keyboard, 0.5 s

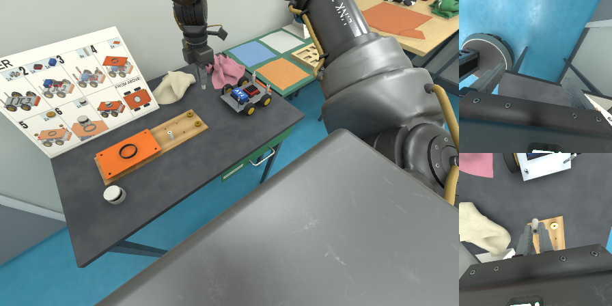R -97 391 558, 0 100 0, 60 0 -80, 13. L -558 363 21, 0 100 0, -65 0 76, 110. Base. Head -36 58. Camera 1325, 0 84 54, 100 0 0

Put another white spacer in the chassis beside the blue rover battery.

R> d62 f10 w44 x13
